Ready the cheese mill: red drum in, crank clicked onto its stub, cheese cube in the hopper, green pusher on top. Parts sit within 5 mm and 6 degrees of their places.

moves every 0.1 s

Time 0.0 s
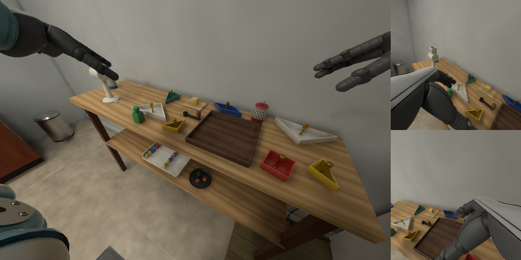C539 R561517310429564528539503592096t515488623i521606624m504606625e613544238 L449519326561568541557498418096t515512623i521394624m504394625e378531287 E528539

hold
R500498500 L500498500
R499493499e498495500 L499494499e499493497
R499487498e496489498 L499487498e497487495
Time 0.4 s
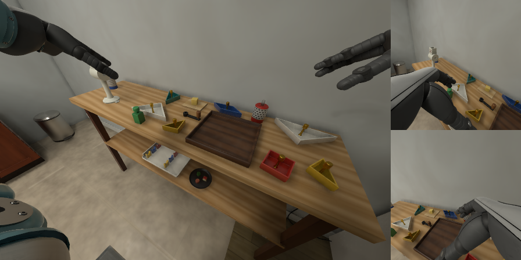C539 R561516310429564528539503592096t515488623i521606624m504606625e612544239 L450518327561568541557498418096t515512623i521394624m504394625e378531287 E528539

R499481498e494483496 L499481498e496480493
R500477499e494478496 L500478499501500500500e496474490
R500473500501500500500e493476498 L500474500e495468487
R500474500e493476498 L500474500e495468487
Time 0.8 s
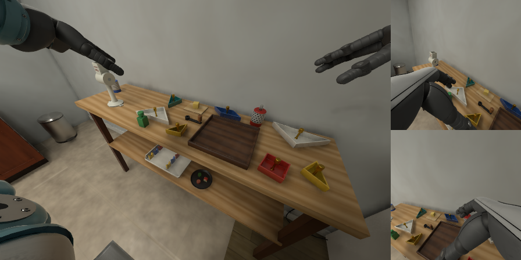C539 R563515313429564528539503592096t515488623i521606624m504606625e612543241 L451517330561567541557499418096t515512623i521394624m504394625e378528286 E528539

R499477499e494477497 L500476499e496471489
R500481500e495480496 L500481499e496476491
R500481501e494479497 L500481500e496475491
R500478500e494478496 L500478500e496473491
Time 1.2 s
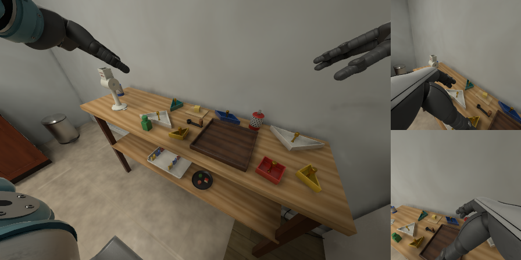C539 R565515317429564529539503592096t515488623i521606624m504606625e611544244 L453517333561567541557498418096t515512623i521394624m504394625e378527286 E528539

R500477499e494477496 L499477500e497471490
R500478500e494477497 L500478500e497471490
R500479501e494477497 L500478501e497471490
R500479501e495477497 L500478501e497470491
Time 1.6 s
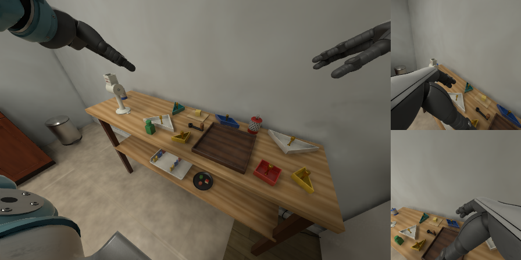C539 R567515321429564529539502592096t515488623i521606624m504606625e611544246 L455517337561567541557498418096t515512623i521394624m504394625e379524285 E528539

R500478500e495477497 L500478500e497471491
R501479500e495478497 L500479500e498472492
R501480501e495478498 L501479501e498471492
R500480501e495478498 L501479501e498471492
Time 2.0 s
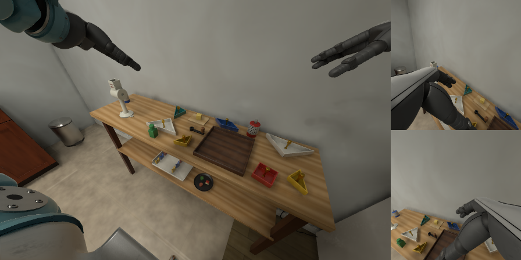C539 R568515323429564529539502592096t515488623i521606624m504606625e610543247 L456517340561567541557498418096t515512623i521394624m504394625e379520284 E528539

R500478501e494477499 L500478501e498470491
R500478500499500500500e494477499 L500478500e498469491
R501481501e495479498 L500480501499500500500e499471493
R501486501e496484497 L501485501e499477496
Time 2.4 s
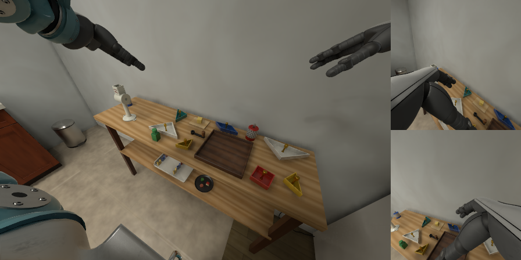C539 R570517327429564528539503592096t515488623i521606624m504606625e609545249 L458518343561568541557498418096t515512623i521394624m504394625e380518283 E528539

R501491501e497491499 L501491501e499485497
R500496501e497497501 Le499492498
R500500501
hold
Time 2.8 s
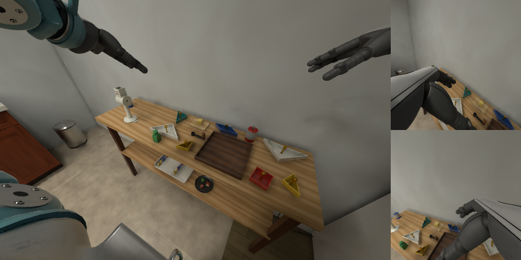C539 R571518328429564528539503592096t515488623i521606624m504606625e609546250 L459520344561568541557498418096t515512623i521394624m504394625e380517283 E528539

L500500500
hold
hold
B502502499
B507509497
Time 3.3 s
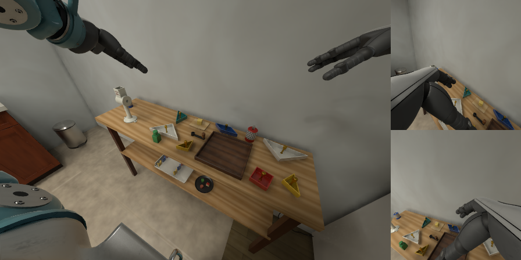C539 R571518328429564528539503592096t515488623i521606624m504606625e609546250 L459520344561568541557498418096t515512623i521394624m504394625e380517283 E528539

B515518494
B523526492
B529533489
B534540487
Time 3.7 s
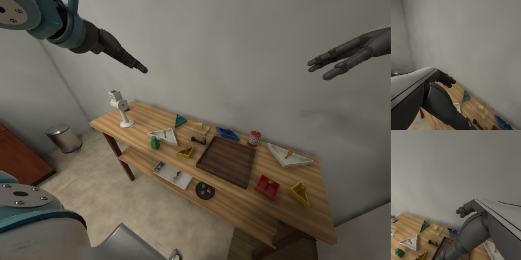C539 R571518328429564528539503592096t515488623i521606624m504606625e609546248 L459520344561568541557498418096t515512623i521394624m504394625e381517280 E528539

B539545485
B542548484
B543549483
B543549483
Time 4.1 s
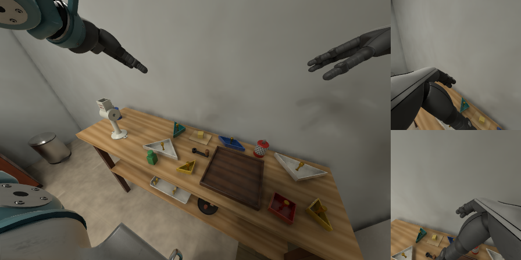C539 R571518328429564528539503592096t515488623i521606624m504606625e609546250 L459520344561568541557498418096t515512623i521394624m504394625e380517283 E528539

B542548484
B539545485
B535540487
B530534489
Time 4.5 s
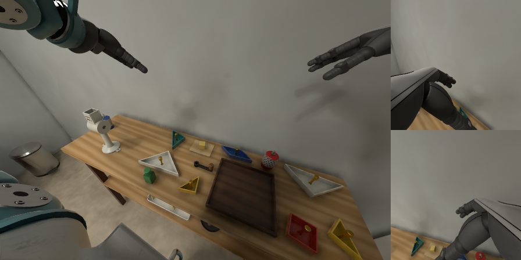C539 R571518328429564528539503592096t515488623i521606624m504606625e609546249 L459520344561568541557497418096t515512623i521394624m504394625e380517283 E528539

B524528491
B517520493
B510511496
hold
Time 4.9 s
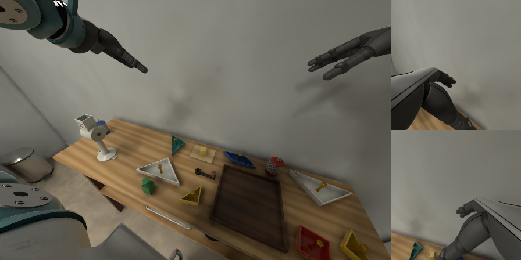C539 R571518328429565528539504592096t515488623i521606624m504606625e609546249 L459520344561568540557497418096t515512623i521394624m504394625e380517283 E528539

hold
hold
hold
hold
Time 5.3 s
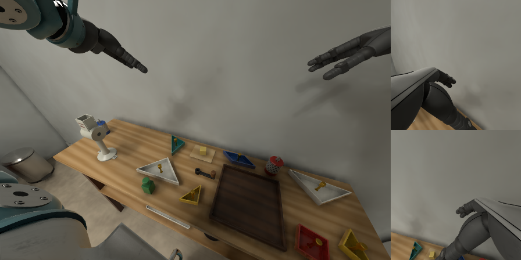C539 R571518328429564528539503592096t515488623i521606624m504606625e609546250 L459520344561568541557498418096t515512623i521394624m504394625e380517283 E528539

hold
hold
hold
hold
E499500
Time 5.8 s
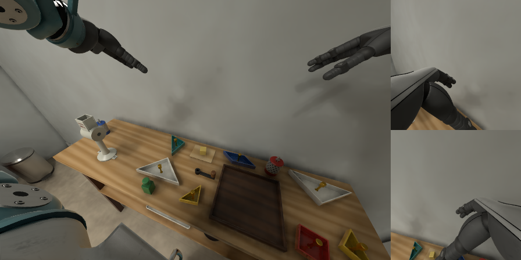C539 R571518328429564528539503592096t515488623i521606624m504606625e609546250 L459520344561568541557498418096t515512623i521394624m504394625e380517283 E528539

E486501
E459502
E424504
E395505
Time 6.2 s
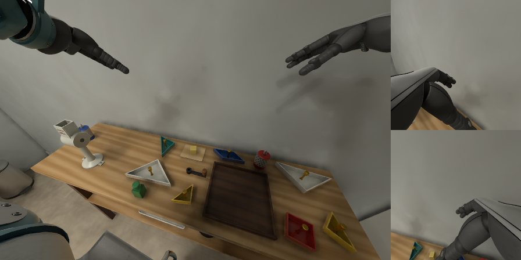C540 R555518337426564518526503597096t515488623i521606624m504606625e604545265 L442520337555568549568498427096t515512623i521394624m504394625e373517266 E520539

E381506
E385506
E407505
E442503
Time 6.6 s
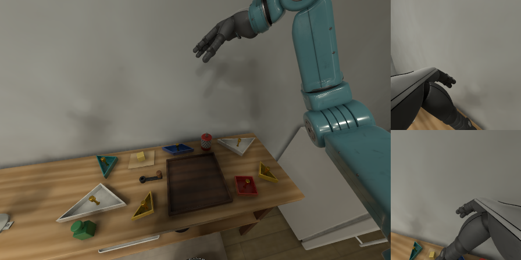C541 R497517351426564481478503597096t515488623i521606624m504606625e574545310 L397519298526568569594498467096t515512623i521394624m504394625e369516203 E492541

hold
hold
hold
hold
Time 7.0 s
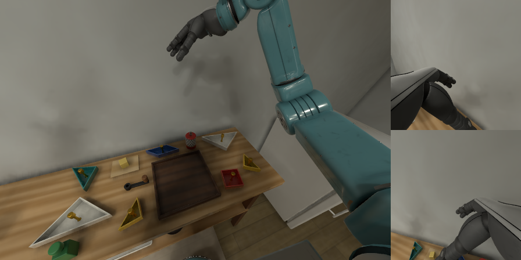C541 R485517350428564474468503595096t515488623i521606624m504606625e565545317 L391519288519568571597498477096t515512623i521394624m504394625e372516190 E486541

hold
hold
R500505501502498499500t500502501i500498501m500497500 L503503501499503497500
R501512503505495498500t500505501i500495501m500495500 L507508503498507494500
R502525506511489495500t500504501m500495500 L514517506497514488500
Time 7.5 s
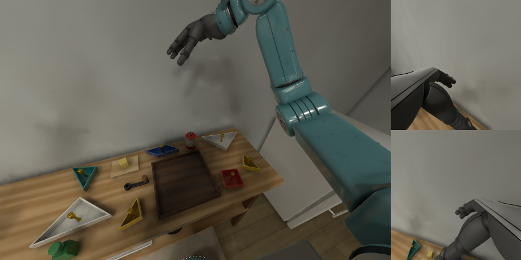C541 R485521351431567473463499593096t515491624i521602625m504603625e566546317 L393521289527568568595491470096t515512623i521394624m504394625e371518191 E486541

R503536509516484493500t500505501i500495500m500495500 L520525508496519482500
R503542511519481492500t500506501i500497501m500499500 L525530510496523477500
R503544511520480492500t500515502i500492501m500496500 L528533511497524475500e489580544
R504545510520480491500t500502500i500498500m500499500 L529535512499523474500e500585543
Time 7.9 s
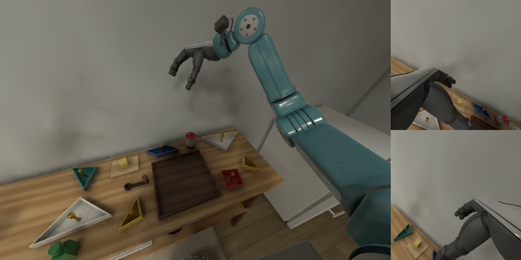C541 R487539355446581477439481577080t515501626i521595626m504599625e568554316 L405533292568554550573461443096t515512623i521394624m504394625e366543204 E486541

R504545509520480491500t500508501i500493500m500496500 L530537512501521472500
R504545509520480491500t500493499i500504499m499500500 L532538511502519471500
R504545509520480491500m500501500 L534539511503517470500
R504545509520480491500m500501500 L537542512503514469500
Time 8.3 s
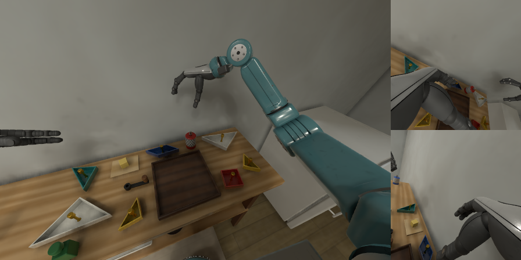C541 R489555359461591487420473553084t515498625i521596626m504598625e570561314 L418546295592523532539443428096t515512623i521394624m504394625e374576215 E486541

R504546509521480491500 L540544512503511468500
R505546509521479492500 L543546512501506468500
R505547509521479491500 L545548512499502470500
R505547509521479491500 L547548511496498474500
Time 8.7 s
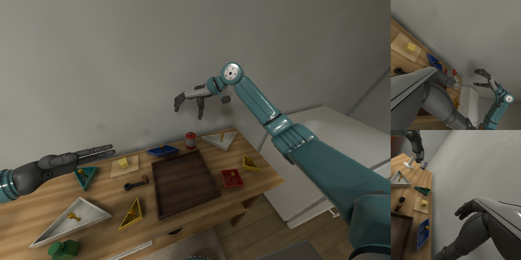C541 R492577364475596508405474515087t515496625i521598625m504598625e570567312 L438565301594475522500434425096t515512623i521394624m504394625e396601212 E486541

R505548509521480491500 L547547510493494479500e560533480
R505548508521480491500 L548546509490491486500e555524480
R505548508521479491500 L547544509487489492500e548516482
R505546508520480491500 L543539508486489499500e539510487
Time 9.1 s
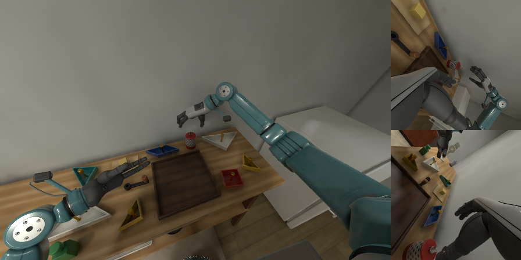C541 R494597368481594530403487480088t515496625i521598625m504598625e569573309 L457584305584462539496424435096t515512623i521394624m504394625e419612204 E486541

R504543508519481492500 L537533507486490504500
R503532505514486494500 L526524505490492506500
R502520503509491496500 L515514503494495505500e508502500
R501508502 L506507502e498500501
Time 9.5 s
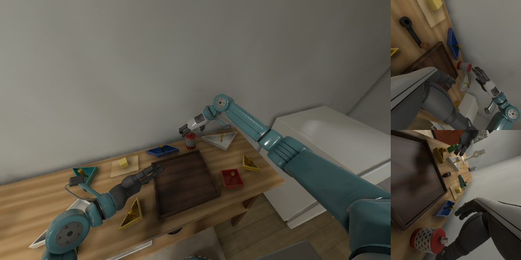C541 R495609371482589543408500462088t515496625i521598625m504598625e568576308 L466592308582473551507417445096t515512623i521394624m504394625e429614202 E486541

hold
L499501500499500500500
hold
hold
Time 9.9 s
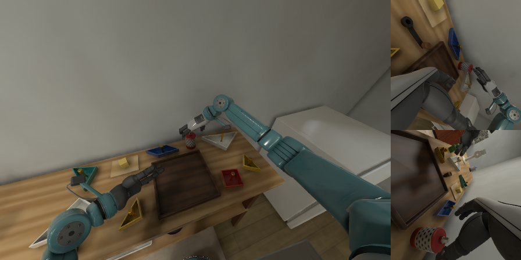C541 R495609371482588543408500462088t515496625i521598625m504598625e568576308 L467593308582473551507416446096t515512623i521394624m504394625e428614202 E486541

R500504502
R499509504
R497518507
R495525511501499500500
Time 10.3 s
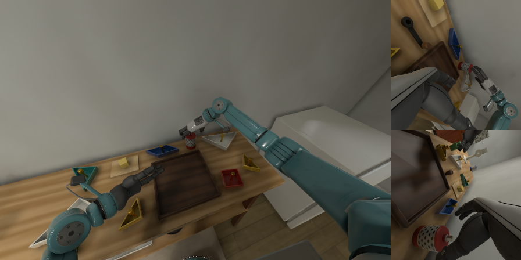C541 R495614373482588543408500462088t515496625i521598625m504598625e566577308 L466593308582474551507416446096t515512623i521394624m504394625e428614202 E486541

R494529513
R495528514
R495525512
R496520510
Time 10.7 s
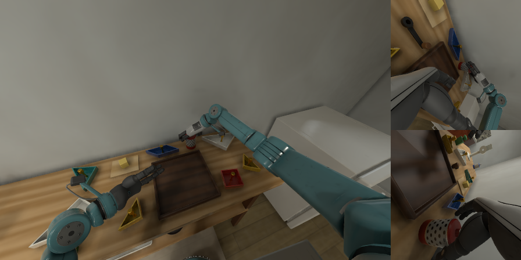C541 R493625378481588543408500461088t515495625i521598625m504598625e557577308 L466593308582474551507416446096t515512623i521394624m504394625e428614202 E486541

R497513507
R499507504
R499503501
hold
hold
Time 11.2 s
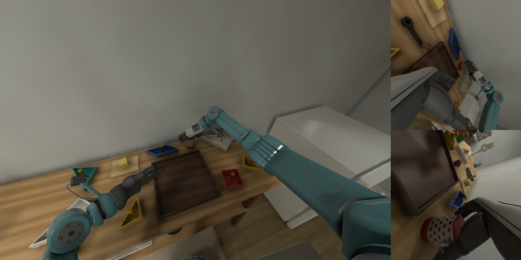C541 R492628380482588544408500461088t515495625i521598625m504598625e553576309 L466593308582473551507416446096t515512623i521394624m504394625e428614202 E486541

hold
Rt500504500i500494500m500494500
Rt500510500i500488500m500489500
Rt500510500i500488500m500488500
Rt500509499i500488500m500488500
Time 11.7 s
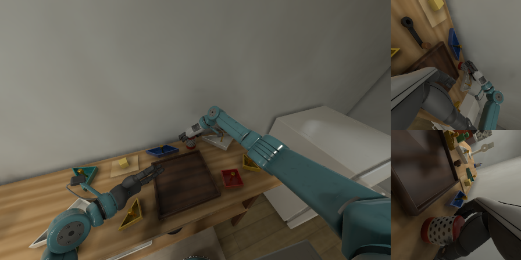C541 R492628380482588544408500461069t515504625i521587625m504589625e553576309 L466593308582473551507416446096t515512623i521394624m504394625e428614202 E486541

Rt500509499i500490500m500488500
Rt500510500i500495500m500495500
Rt500499500i501500500m500495500
Rt500508500i500494500m500499500
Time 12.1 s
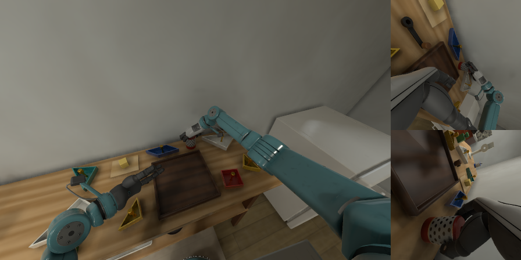C541 R492628380482588544408500461055t515510624i521581625m504579625e553576309 L466593308582474551507416446096t515512623i521394624m504394625e428614202 E486541

Rt501518498i499486498m500495499
Rt502527496i499482497m500493498
R500498500
R500495500t502528495i499480496m500491498
R500488500
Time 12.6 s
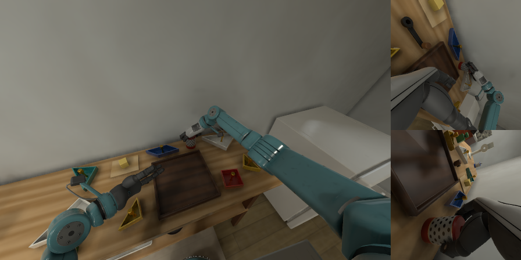C541 R492627380482588544408500461052t515512624i521579625m504578625e554576309 L466593308582474551507416446096t515512623i521394624m504394625e428614202 E486541

R500478499499500501500
R501469494497500504500m501492498
R501464484494500509500
R502462473490500516500e531511492
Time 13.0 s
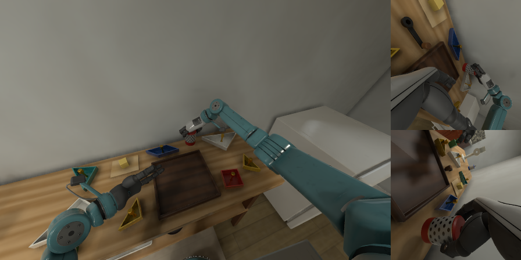C541 R492618378478589541408496461052t515512624i521579625m504577625e560576309 L467593308582473551507416446096t515512623i521394624m504394625e428614202 E486541

R502460463487500522500e535517487
R502460457484500525500
R502463453483500527500
R501467452482500529500
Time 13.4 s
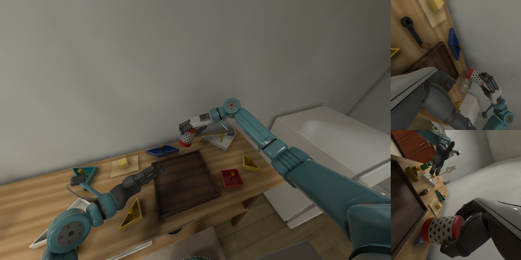C541 R492600359448582522416456467052t515512624i521579625m504577625e573584302 L466593308582473551507416446096t515512623i521394624m504394625e428614202 E486541

R501472451482499530500
R501477450482499530500
R501482450482500529500
R500488451482500528500
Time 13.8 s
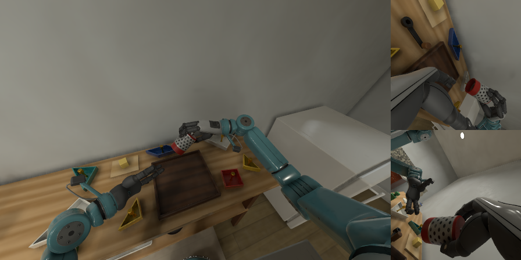C541 R491589338418558504443420483052t515512624i521579625m504577625e579599285 L466593308582474551507416446096t515512623i521394624m504394625e428614202 E486541

R498493454483500527500
R493498461487500521500e490525456
R487503472493500512500
R482506480497499505500
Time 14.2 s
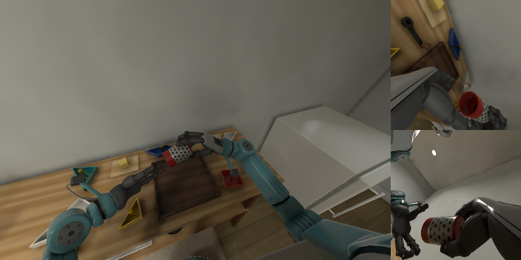C541 R488586321405532497468405499052t515511624i521579625m504577625e575609267 L466593308582474551507416446096t515512623i521394624m504394625e428614202 E486541

R480506485
R482505489
R488504493500500500500
R494502496
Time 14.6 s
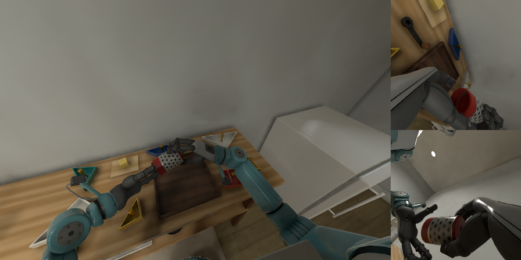C541 R481588316405530496470405499052t515511624i521579625m504577625e571611264 L466593308582473551507416446096t515512623i521394624m504394625e428614202 E486541

R498501498
hold
hold
L500499501500501501500t500495501i500505501m500506500
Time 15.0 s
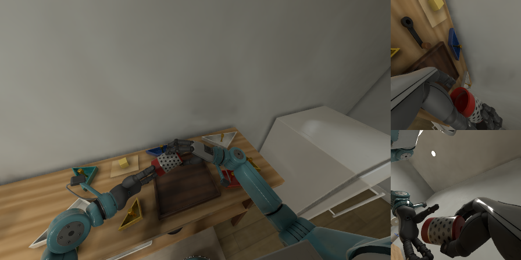C541 R480588316405530496470405500052t515511624i521579625m504577625e571611264 L466593308582473551507416446096t515512623i521394624m504394625e428614202 E486541

L500499501500502501500t500489501i500511501m500511500
L499500502501503501500t500489501i500512501m500512500
L499500502t500488500i500512500m500512500
Lt500488500i500511500m500512500
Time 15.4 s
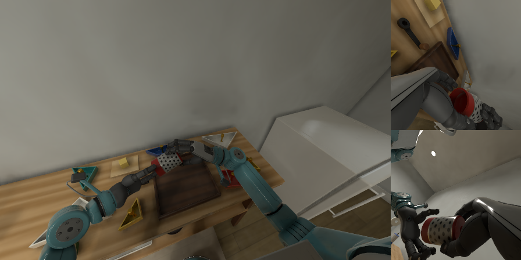C541 R480588316405530496470405500052t515511624i521579625m504577625e571611264 L466593308584474548506417445074t515498624i521410626m504409625e426614204 E486541

L500499500500501500500t500488500i500511500m500512500
Lt500487500i500511500m500512500
L500500500t500489500i500510500m500511500
Li500505499m500502499
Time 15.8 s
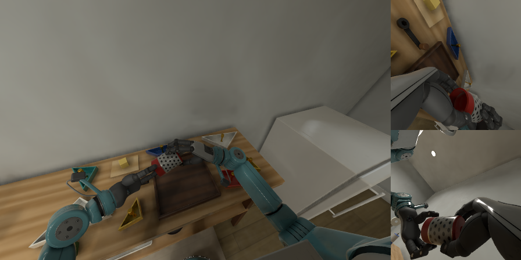C541 R480588316405530496470405500052t515512624i521579625m504577625e571611264 L466593308584474548506417445054t515489625i521420626m504420626e426614204 E486541

Lt501477496i500512498m500505498
Lt503464491i499520496m500509497
Lt503464491i499521496m500511498
Lt503463490i499525495m500515497
hold
Lt502463490m501515497
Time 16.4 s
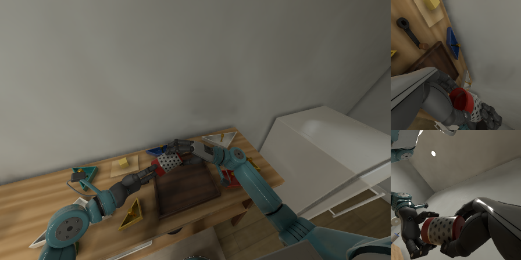C541 R480589316405530496470405500052t515511624i521579625m504577625e571611264 L466593308584474547506417445051t516486625i521421625m503420625e426614204 E486541

B500502500
Rt503527495i500481497m500493499 B499507502
B497514504
B495522506
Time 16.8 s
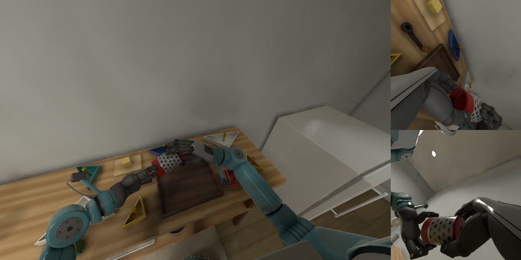C541 R480589316405530496470405500052t515512624i521579625m504577625e572611264 L466593308584474547506417445052t515486625i521421625m504420625e426614205 E486541

B493529508
B492536510
Rt503525496i499482497 B491542511
Ri499483497 B490548513
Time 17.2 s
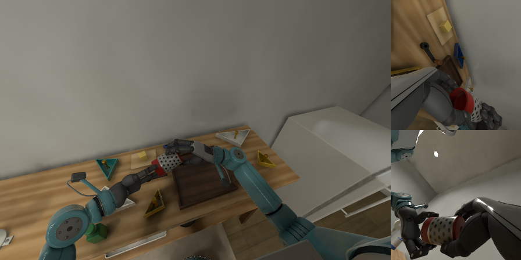C541 R480588316405530496470405499052t515511624i521579625m504577625e573611264 L466593308584474547506417445052t515486625i521421625m504420625e428614206 E486541

B489553515
Rm500494499 B487558516
Rt503524496 B486562516
B486565517
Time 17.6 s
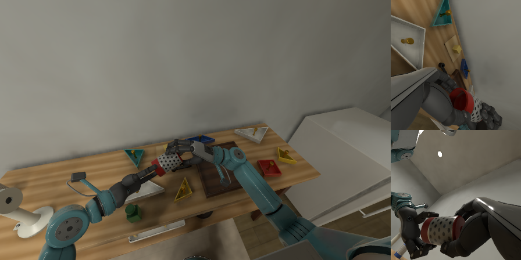C541 R480588316405530496470405499052t515511624i521579625m504577625e574611265 L466593308584474547505417445052t515486625i521421625m504420625e429614206 E486541

B485567518
B485568519
B484569519
B484570519
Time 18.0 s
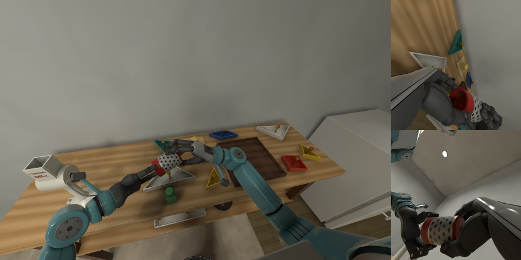C541 R480588316405530496470405499052t515511624i521579625m504577625e575611265 L466593308584474547505417445052t515486625i521421625m504420625e429614207 E486541

B485569519
B485567519
B486564518
B487561517
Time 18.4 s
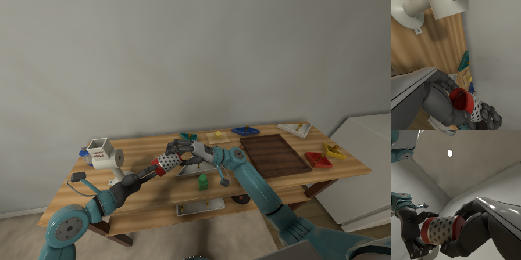C541 R480588316405530496470405499052t515511624i521579625m504577625e574611265 L466593308584474547505417445052t515486625i521421625m504420625e429614206 E486541

B487558515
B488553514
B490548513
B491542512
